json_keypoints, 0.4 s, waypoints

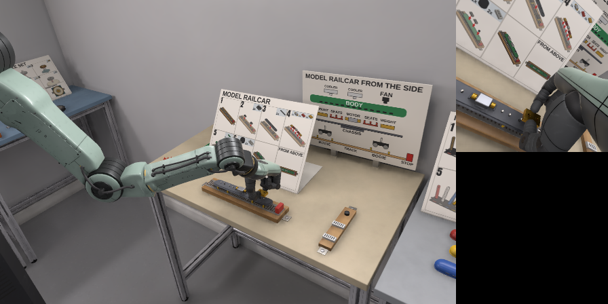R 544 -416 60, 5 0 -100, 99 -11 5, 7, tips 23 37 129, 24 72 131, 8 54 75, -13 52 68. Base. Camera -129 -928 723, 62 60 -51, 63 -76 -12
{"arm": {"points": [538.4, -415.3, 180.3, 530.4, -414.3, 59.8, 557.6, -417.4, 61.1], "thumb": [22.8, 36.5, 128.7], "index": [24.3, 71.8, 131.1], "middle": [8.2, 54.2, 75.5], "ring": [-13.4, 52.1, 67.6]}, "base": [0.0, 0.0, 0.000]}

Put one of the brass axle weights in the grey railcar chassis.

{"arm": {"points": [538.6, -413.6, 178.2, 534.1, -412.7, 57.8, 553.9, -415.3, 58.7], "thumb": [22.8, 41.1, 127.1], "index": [25.2, 66.3, 128.6], "middle": [8.2, 53.8, 75.7], "ring": [-13.4, 52.2, 67.7]}, "base": [0.1, 0.0, 0.000]}
